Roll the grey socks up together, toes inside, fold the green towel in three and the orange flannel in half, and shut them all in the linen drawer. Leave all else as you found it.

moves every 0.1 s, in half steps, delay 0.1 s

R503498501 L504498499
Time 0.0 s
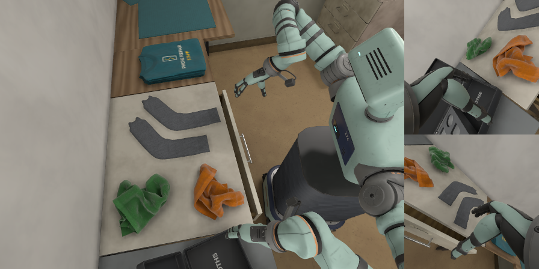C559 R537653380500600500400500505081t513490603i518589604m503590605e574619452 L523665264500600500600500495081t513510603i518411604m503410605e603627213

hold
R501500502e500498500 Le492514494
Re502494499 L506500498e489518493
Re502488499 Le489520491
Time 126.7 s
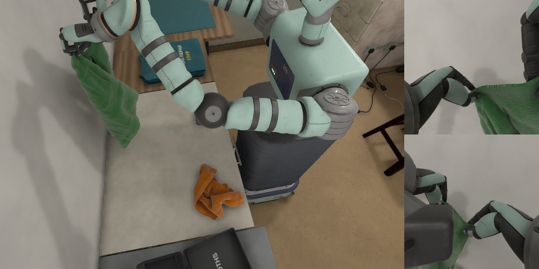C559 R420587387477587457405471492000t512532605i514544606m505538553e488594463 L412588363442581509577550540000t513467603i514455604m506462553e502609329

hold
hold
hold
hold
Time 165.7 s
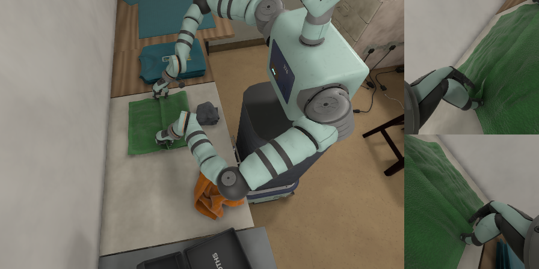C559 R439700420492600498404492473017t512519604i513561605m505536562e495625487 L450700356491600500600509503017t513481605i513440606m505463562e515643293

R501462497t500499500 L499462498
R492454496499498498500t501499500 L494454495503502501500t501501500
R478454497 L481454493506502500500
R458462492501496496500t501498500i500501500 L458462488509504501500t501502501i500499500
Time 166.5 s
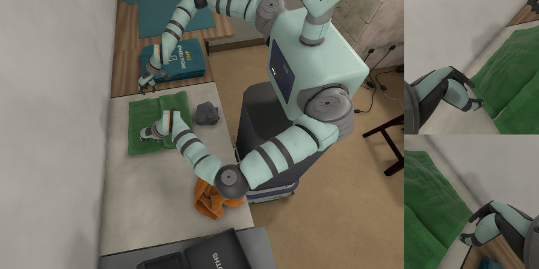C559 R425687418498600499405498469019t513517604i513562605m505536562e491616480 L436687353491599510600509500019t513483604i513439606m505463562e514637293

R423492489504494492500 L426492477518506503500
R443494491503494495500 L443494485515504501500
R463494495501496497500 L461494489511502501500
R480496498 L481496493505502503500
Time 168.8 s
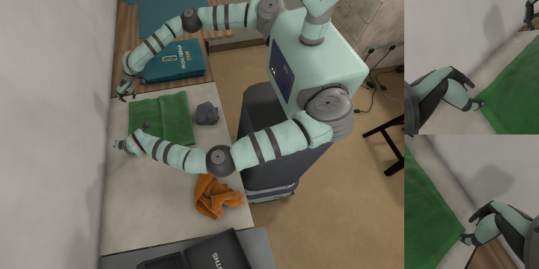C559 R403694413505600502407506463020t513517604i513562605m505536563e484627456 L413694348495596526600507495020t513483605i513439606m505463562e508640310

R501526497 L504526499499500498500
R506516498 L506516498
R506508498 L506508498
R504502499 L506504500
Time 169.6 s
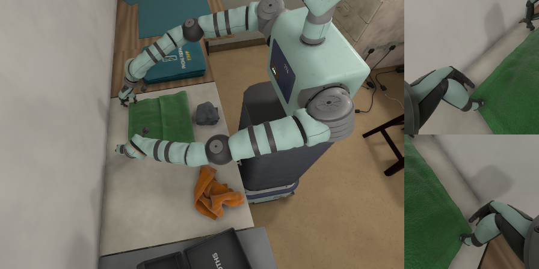C559 R402702413505600502407505463019t512517605i513561605m505536563e484634452 L413701347497596526600505495019t513482604i513439606m505463562e507643319

Rt501509499i501491499m500500497 Lt499498500i500502500
R504500501t501513497i501487497 Lt499497500i500504499
Rt501510498i501491498m500500497 Lt499499500i499503500
R504500501t501511497i501491498m500500497 L506504500t499496500i499503500
Rt501508498i501494499 Lt499498500i500501500
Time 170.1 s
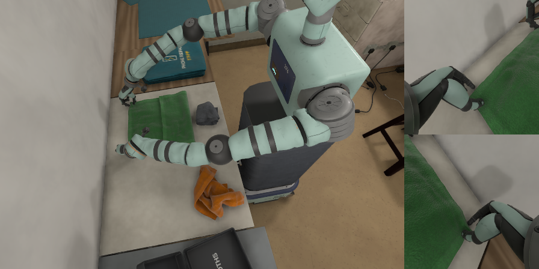C559 R402702413505600502407505463004t513527603i514551603m505536559e484634452 L413701347497597526600504495017t513482604i513442605m505463562e507643319

Ri501495499m500500497 Lt500493499i501507498m500500499
Rt500503500i500497500 L504504501t499497500i500501500m499500500
Rt500501501i500500501m500500497 Lt499497499i500504499
Rt499499501i499501501 Lt500493499i501507499m500500498
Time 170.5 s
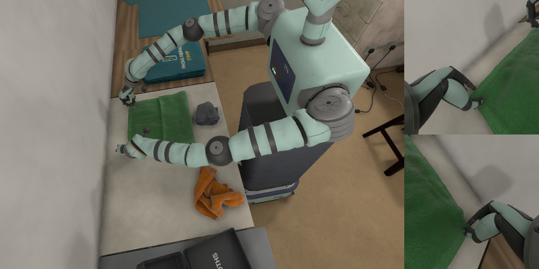C559 R402702413505600502407505463000t514531602i514547603m505537556e484634452 L413701347497596526600504495012t514479604i513446604m505463562e507643318

Rm500501499 Lt500488497i502512496
Lm501500497
R504498501t500498501i500502501m500500502 Lt500491498i501508498m500500497
Rt499496501i499504501m500498504 L506500500i500504499
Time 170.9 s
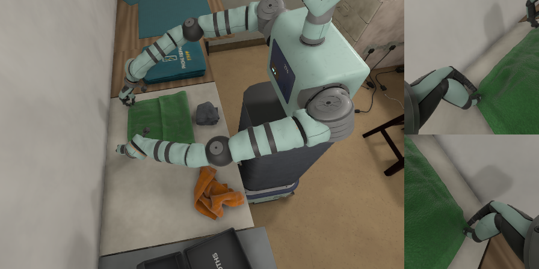C559 R402702413505600502407505463000t513531603i514548604m506537554e484633452 L413702347497596526600505495000t514471602i514455602m505463560e507643318

Rt499494502i499505501m500500505 Lm500500497
Rm500500503 Lt500494499i501505499
Rt499494502i499504501m500500502 Lt500495499m500500497
Rt500501500i500499500m500500504 Lt500494498i501506498
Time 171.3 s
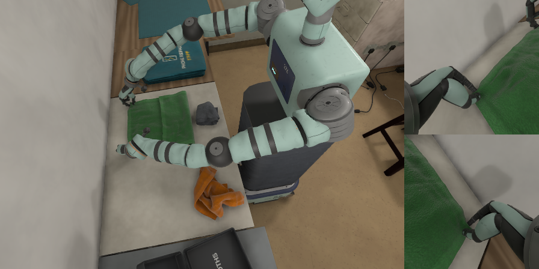C559 R402702413505600502407505463004t513528604i513552605m506536559e484633453 L413702348496596526600505495000t514469602i514455603m505463556e507643317

R504500501t501507498i501493498m500500502 L506500500t500493498i501508498m500500498
Rt501512496i502487496m500501498 Lm500499498
R504500501t501513496i502487496m500500497
Ri501492497 Lt499491498i501508497
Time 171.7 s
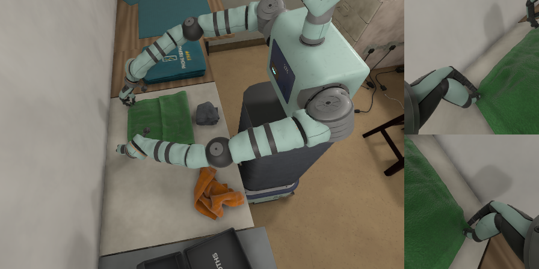C559 R403702413505600502407505463000t513531603i514548604m506536561e484633453 L413702348496596526600505495000t514469603i514455604m505463554e507643317

R504498501m500500497 L508500499i501509497
R505498503i501492497
Rt501509497 L508502499t500490497i502510496
R506498500m500500497
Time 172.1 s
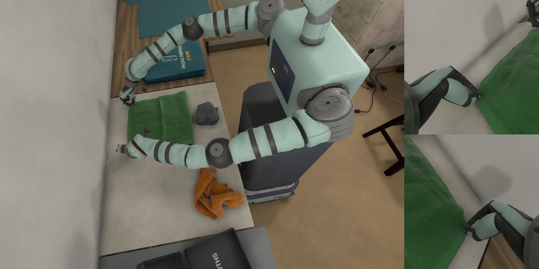C559 R403702413505600502407505463000t513532603i514547604m506537557e484633453 L413702348496596526600505495000t514469603i514455604m505462553e507643316

Rt501509497
Li502511496
Ri502491497m500501498
Rt501510497
Lt499489496
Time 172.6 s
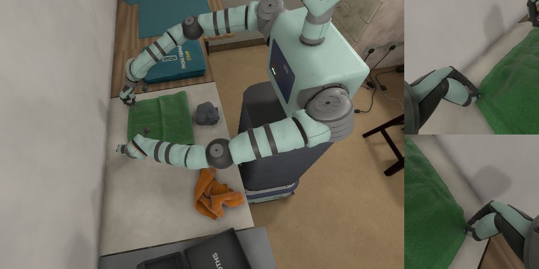C559 R403702413505600502407505463000t513533603i514547604m506537553e484633454 L413702347496596526600505495000t515469604i515456605m505462553e508643316

hold
Ri501490496
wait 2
R504494501499500503500t501510496e499492503 L509496501496498501500
R507488502498502507500 L511488503490498503500
R511476501497502509500 L513476502485498505500
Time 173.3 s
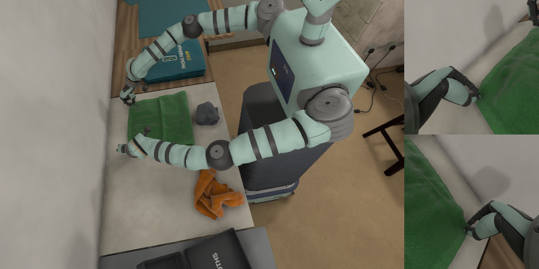C559 R403701413504600501407504463000t513533603i514547604m506538553e484631455 L414701347495597524600506496000t515469604i516456605m505462553e508643315

R517464501496502514500 L518464505479496507500e498470473
R527454504495504516500 L527454506475494508500e497462471
R533448506492504515500 L533448506477494507500i500511495
R542444506493502511500 L540444508483496507500
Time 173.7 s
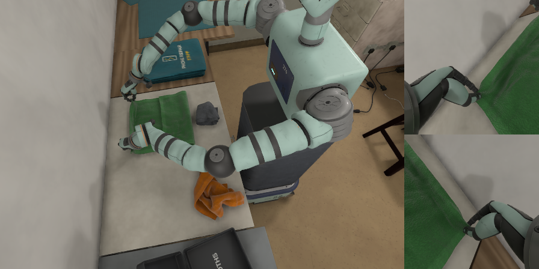C559 R406694414493600498406493466000t513533603i514547604m506538553e485623464 L417694348490599508599510498000t515469604i516456605m505462553e508637307

R548442506496500508500 L547444508489498506500
R557446507499500504500 L557444507494498502500
R566450510499500504500 L566448509499498503500
R573456511497500505500 L573458511501500504500
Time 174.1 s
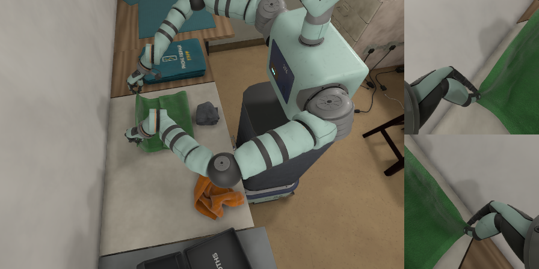C559 R417682416487599495407486466000t513533603i514547604m506538553e489615477 L428682350485599500599515499000t514469604i514456605m505462553e509631298

R577464511497500505500 L578466513501500504500e518484463
R580478512497500505500 L581478512500500506500e517488467
R582490514497500505500 L583490511500500506500
R582502514497500505500 L584502513500500506500
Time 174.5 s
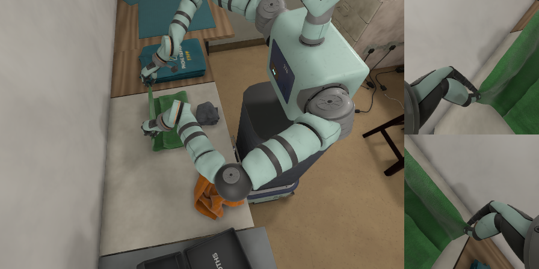C559 R434676418481598493408480467000t513533603i514547604m506538553e497611489 L445676353479598500598521499000t514469604i514456605m505462553e514627289

R582510514499500504500e530508536 L582508514502500506500
R580520512499500504500e526512529 L580520512501500504500
R575528512499500504500e522520524 L577530511499500503500
R569536512e516522518 L571536511
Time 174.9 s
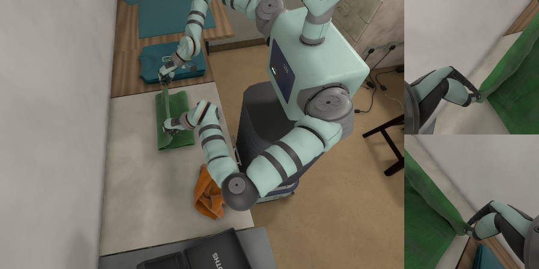C559 R451679421477597491409475467000t513533603i514547604m506538553e504612498 L462679356474597500597526499000t514469604i514456605m505462553e518631284

R562542512500500500500 L564542509500500500500
R552544506500500500500 L552546506
R542546506 L542546506
R531542505 L531540505e508528506
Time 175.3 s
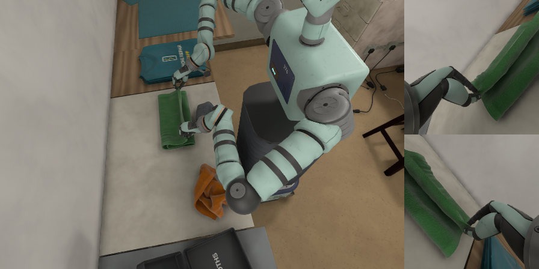C559 R464689424476597491409474467000t513533603i514547604m506538553e508618501 L475689358474597500597526499000t514469604i514456605m505462553e520640284

R522534503 L522536503e506520505
R513524502 L513524502
R508514499 L508514499
R504504499 L504506499
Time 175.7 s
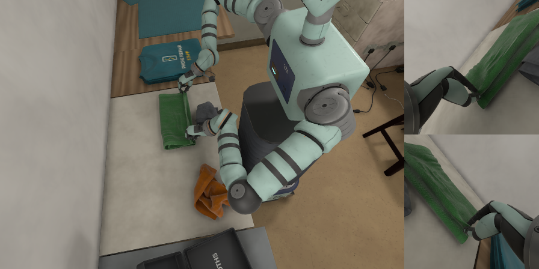C559 R467696424476597491409475467000t513533603i514547604m506538553e509624502 L479696358474597500597526499000t514469604i514456605m505462553e522646285

hold
R502498499
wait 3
L501496497
R499496498
hold
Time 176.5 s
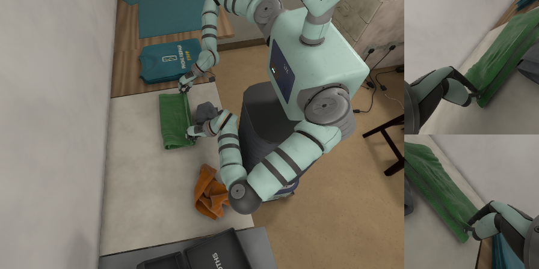C559 R468697424476597491409475467000t513533603i514547604m506538553e508625501 L479697358474597500597526499000t514469604i514456605m505462553e522646285

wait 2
Rt501507497i501492497m500500501 Lt500491497i502508497
Rt500497500i500501500m500500502 Lt499501500i500498500m500501504
Rt500486501i499512501m500500505 Lt499512501i499485501m500502505
Rt500483501i499516501m500499505 Lt499516501i499481501m500501505
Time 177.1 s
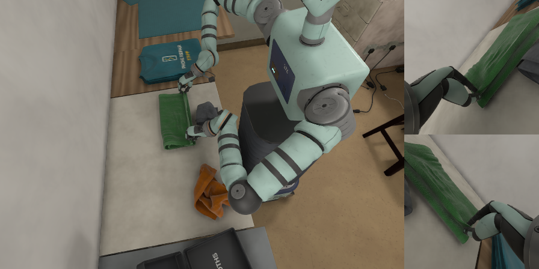C559 R467696424476597491409475467000t513531603i514548604m506538554e508625501 L479697358474597500597526499000t514470604i514454605m505463555e522646285

Rt500484501i499515501 Lt499515500i498483500m500500503
Rt500491500i500508500m499500502 Li499491500m500500502
Rm499500504 Lt500503500m500500504
Rt500499500
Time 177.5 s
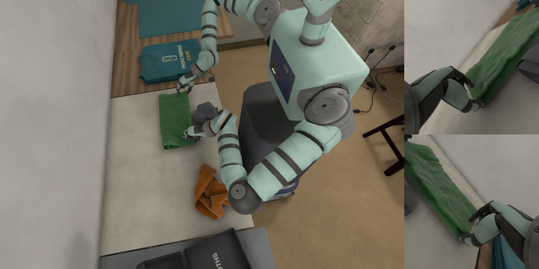C559 R467696424476597491409475467023t513515604i513564605m505537559e508625501 L479697358474597500597526499022t513485604i512436605m505464559e522646285

hold
Li500501500
Ri500499500m500500501
R504496499
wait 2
R504498499
hold
L504496499
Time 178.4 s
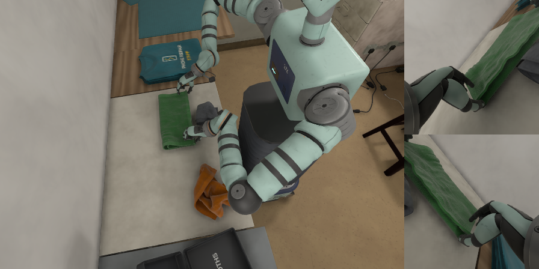C559 R468696424476597491409475467023t513515604i513563605m505537562e508625501 L479697358474597500597526499022t513485605i512437606m505464562e522646285

R504496501
L504498501
hold
hold
hold
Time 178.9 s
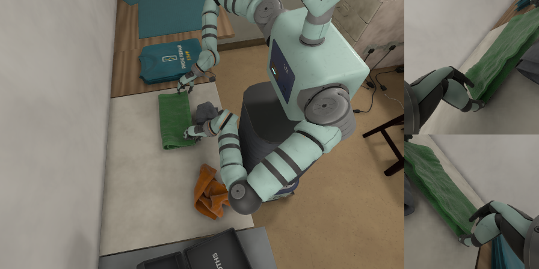C559 R468696424476597491409475467023t513515604i513563605m505537562e509625502 L479697358474597500597526499022t513485605i512437606m505464562e522647285

hold
R504498499 L504496499
R504492499 L504492499
R502484499 L502486499
R502474499 L501474497
R502460499 L503460497500502500500
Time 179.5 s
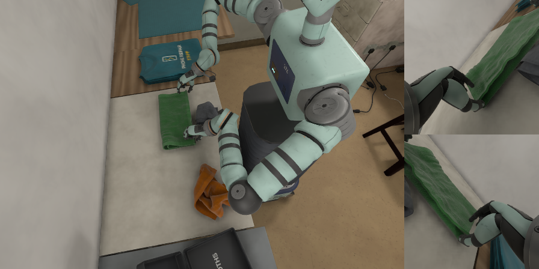C559 R468694424476597491409475467023t513515604i513563605m505537562e509624502 L479695358474597500597526499022t513485605i512437606m505464562e522646285

R503450497500496500500 L506450494499506498500e495462485
R504446492500492500500 L508448485501510496500e500448475
R503446489500486500500t500496500i500505500 L513452475499518492500
R503454484500480500500 L518462465498524488500
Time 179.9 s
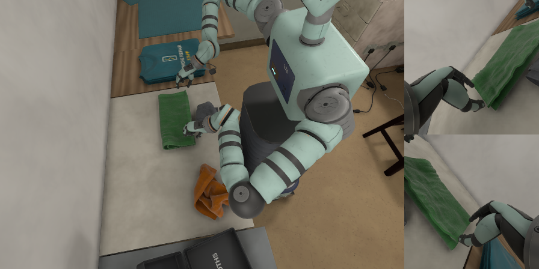C559 R468684423477597490410475463023t513515604i513564605m505537562e510618503 L480685356477597502597523493022t513485605i512437606m505464562e522639281

R502460480498478501500 L522470457498528486500
R501462477497474499500e504468501 L527476452497532484500
R499462471495472497500e498466492 L534482447498532486500
R495460464492472494500e493474492 L539492439496528489500
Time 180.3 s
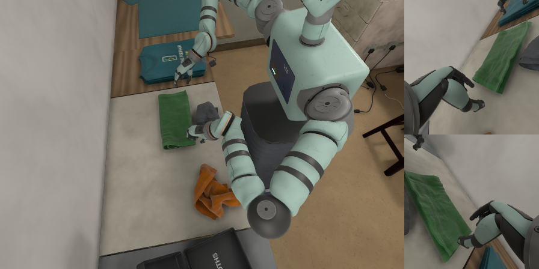C559 R468676419480597485419475448029t513511604i513568605m505537562e512610504 L486679346488599503595513471022t513485605i512437606m505464562e531625269

R492460454486470490500e489476485 L544504434498524492500
R487458447483470486500 L551512429498522494500
R487460447485472486500 L552516431499518496500
R489464453486474488500 L545516437499516496500
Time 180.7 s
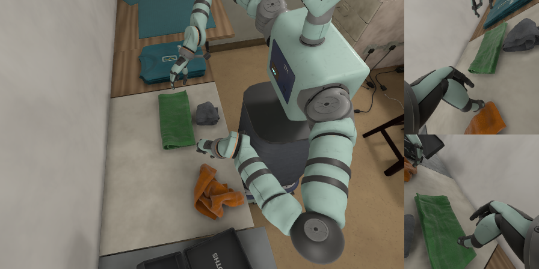C559 R466667408492596472430475433029t513511604i513568605m505537562e510604501 L496680332493600503589507454022t513485605i512437606m505464562e550616258

R490472463488480489500 L535512451499514496500
R492480475491486492500 L524506469499508498500
R496486489 L515502483
R499492498 L506500494497502499500
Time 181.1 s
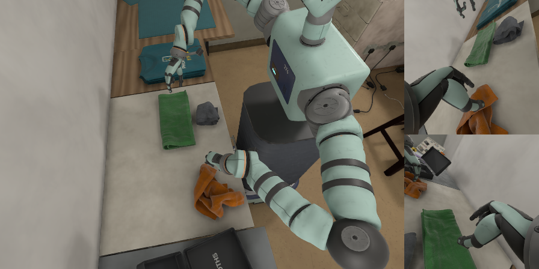C559 R464662400504593464437474426029t513511604i513568605m505537562e505595493 L503683322495600504585506447022t513485605i512437606m505464562e564610254

L503498501
L501496504500500500500
hold
hold
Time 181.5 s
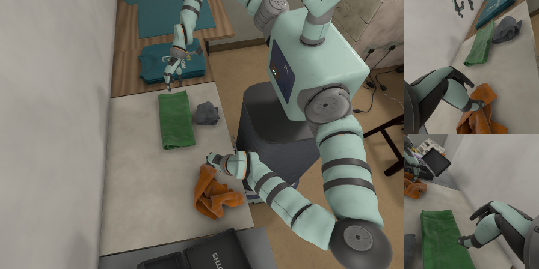C559 R464662400504593464437474426029t513511604i513568605m505537562e504594492 L503683322496600503584505447022t513485605i512437606m505464562e565610254

L502498499
hold
R504498501
hold
hold
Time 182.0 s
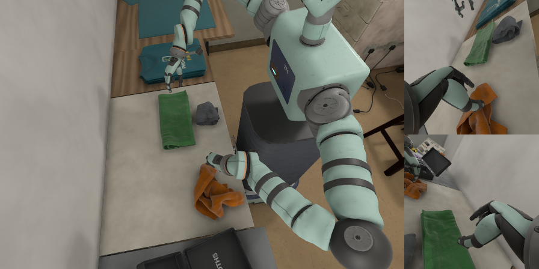C559 R464662400504593464437474426029t513511604i513568605m505537562e505594493 L503683322496600503584505447022t513485605i512437606m505464562e565610254

hold
L501506502
L497516505
L494528506
L490540507
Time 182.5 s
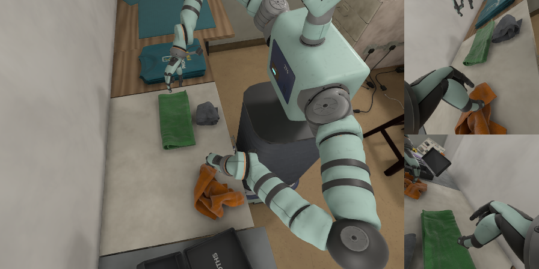C559 R464662400504593464437474426029t513511604i513568605m505537562e505594493 L502685322496600503584505447022t513485605i512437606m505464562e563611254

L488548508
L490552507
L495544506
L499534504
